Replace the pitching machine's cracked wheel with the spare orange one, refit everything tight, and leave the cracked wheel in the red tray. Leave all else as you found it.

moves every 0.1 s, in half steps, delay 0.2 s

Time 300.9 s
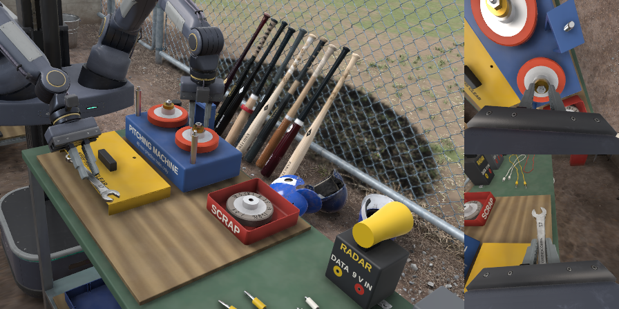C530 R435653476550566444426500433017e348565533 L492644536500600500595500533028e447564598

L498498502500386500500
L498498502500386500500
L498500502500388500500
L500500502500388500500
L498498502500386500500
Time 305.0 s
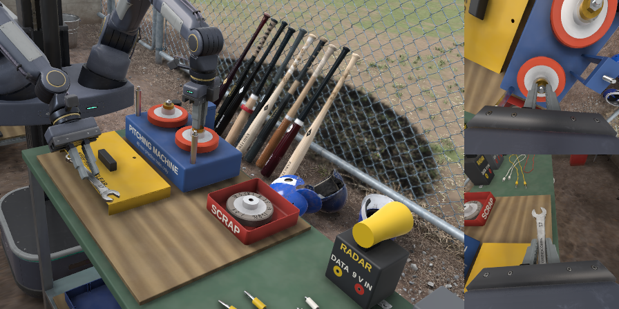C530 R435653476550566444426500433017e348565533 L492644536500600500572500569016e446564597

L498498504500612500500
R498496506 L498498504500608500500
R498490522500496500500 L498498504500608500500
R499480544500490500500 L498498504502608500500
R499468570500482500500 L498498504500610500500
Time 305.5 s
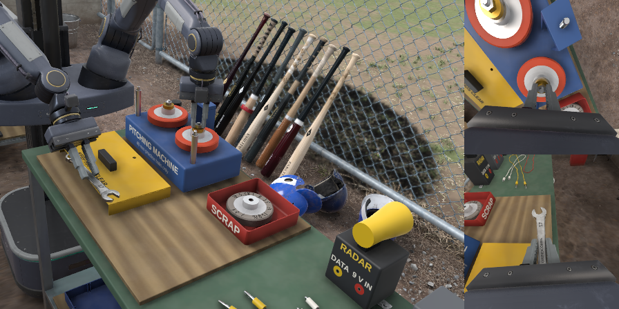C530 R435653477551566445426500433017e347565534 L492644536500600500599500486016e452564601

R501464588500474502500 L500498504500608500500
R499462596500466502500 L500498504500608500500e516508505
R500460600502462500500 L500498502500610500500
R498460598502462500500 L500498502500608500500
R500460600500464498500 L500498502500610500500
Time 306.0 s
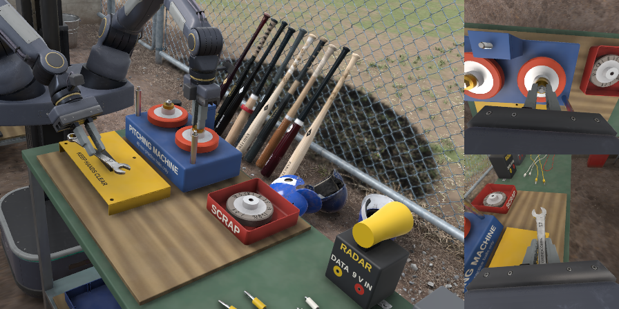C530 R435644497561567457443500418017e340555543 L491644536500600500541500409016e456565604

R501464592498470498500e468478529 L500498502500610500500
R500472574500478498500 L500498502500608500500
R498478556500484498500 L500498502500610500500
R499484538 L500498502500602500500
R500490522500496500500 L498498502500568500500
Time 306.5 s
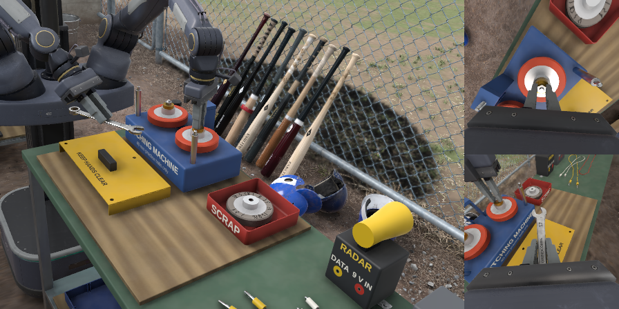C530 R435635521571566476468500405017e332549550 L492644536500600500439500421017e462567606

L498498502500526500500
hold
hold
L498498502498502500512
hold
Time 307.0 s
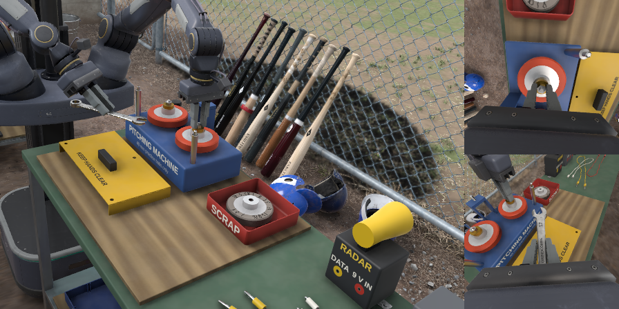C530 R435634524572566477469500405017e331549550 L492644536500600500418500442018e463568607

L498498502500502500500
hold
hold
hold
hold
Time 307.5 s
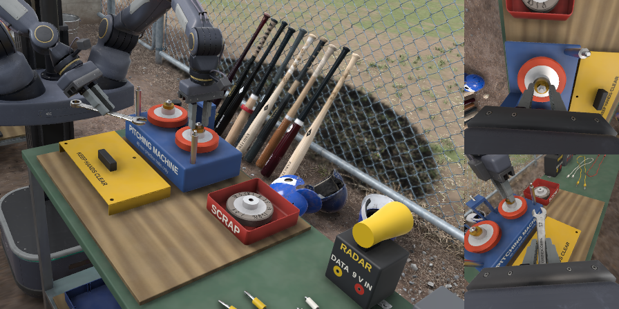C530 R435634524572566477469500405017e331549550 L492644536500600500418500443030e463568607

hold
L500494502
L500474502
L498454502
L498448500
L498456500
R498500502 L498474502
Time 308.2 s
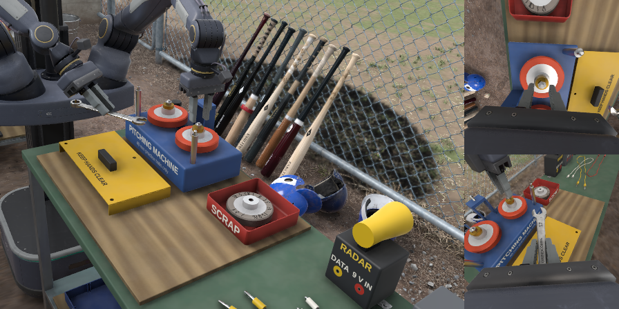C530 R435634524572566477469500405017e331549550 L492637536500600500418500443030e462566608

L498490502
hold
hold
hold
R522494504500492504500 L498496526500482500500
R547490510501482508500 L498490550500460500516
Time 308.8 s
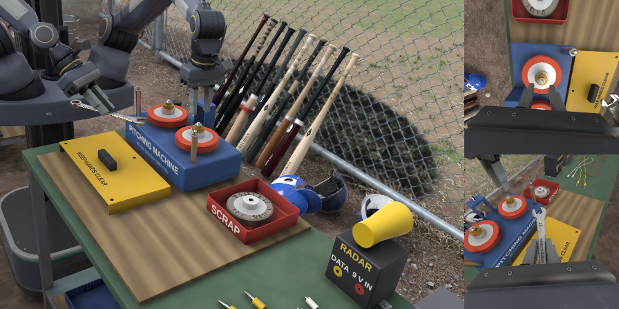C530 R435634524572566477469500405017e331549550 L492633536500600500418500443030e462566608

R571484515503466510500 L500486572500432500500
R584478520503454508500 L498486578500414500500
R590480521502448498500 L498488578500404500500e474454552
R588486521501450486500 L498488576500400500500
R567508515499468486500 L498490572502400500500
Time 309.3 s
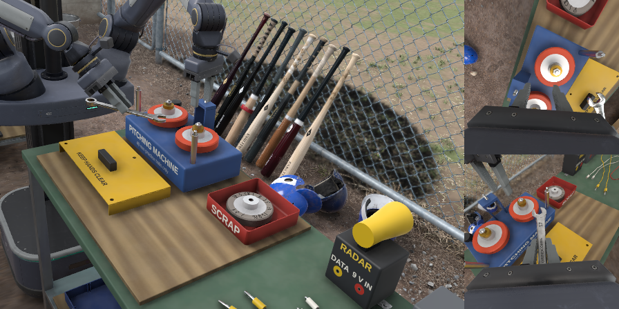C530 R453631527571571501501501400017e336571527 L491631553500600499467499406046e458554622

R543530509499484492500 L497492570502400502500
R523538506 L499492568500400500500
R506536504 L499494568500402500500
R500520502498500498500 L498494572500400500500
L498496576502402500500
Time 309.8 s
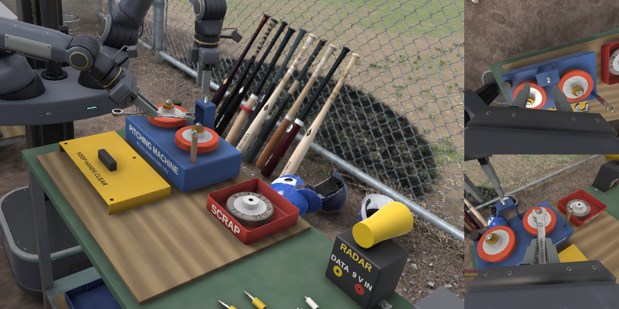C530 R464637529574566513516501401017e344585519 L491629569500600499547499411046e451547635

L498496576502408500500
L498496574500420500500
L499498564500440500500
L497498544500464500500
L498498522500482502500
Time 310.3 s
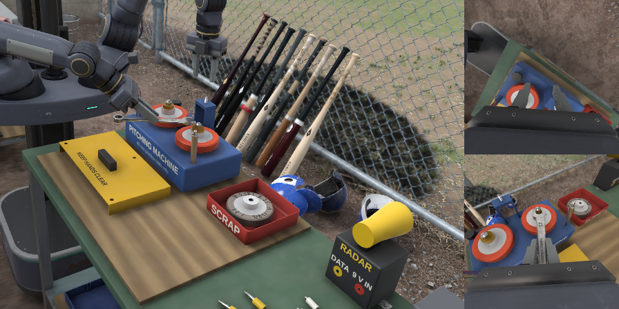C530 R464639529574566512517500401017e344585519 L491629590500600499597500477046e445542648

L499498508
hold
hold
hold
hold
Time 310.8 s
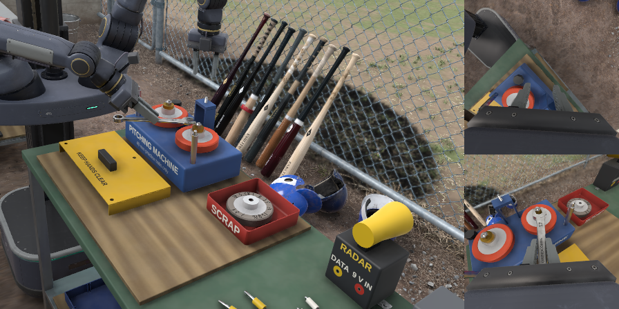C530 R464639529574566512517500401017e344585519 L491629593499600500599501485046e445542650

hold
L496498500
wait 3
R500510500500498500500
R502520500
R508518501
R512506503
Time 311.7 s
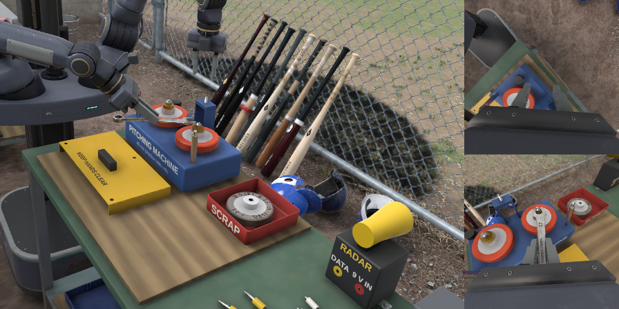C530 R465641529574566513517500402017e344587518 L491629593499600500599501485046e444542650

R513500507
R513496509
R509496507
hold
hold
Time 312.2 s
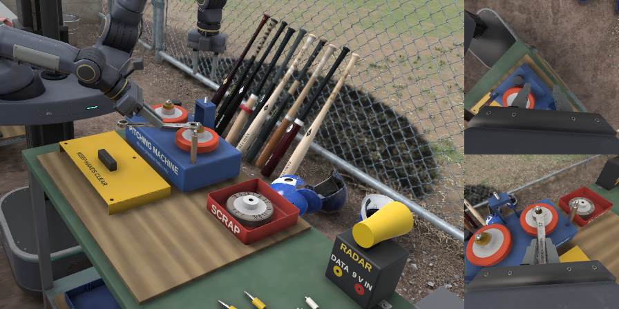C530 R468642530574566513517500401017e348587519 L491629593499600500599501485046e444542650

R498498502
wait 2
R506498506
R513498509
R511498511500504500500
R501498512500510500500
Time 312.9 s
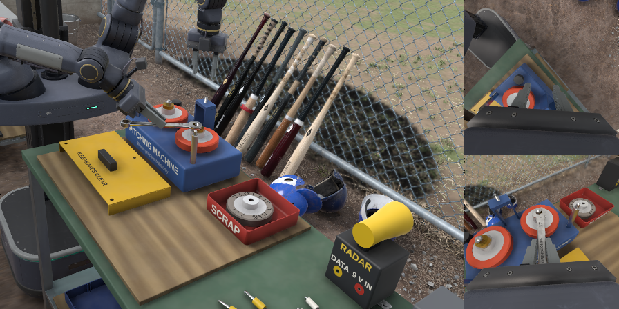C530 R470642531574566513517500401017e350587519 L491629593499600500599501485046e444542650

R499496518500516498500
R500496520502520498500
R500498524502522500500e529420562
R500498526500524500500e538414579
R500498528500524500500
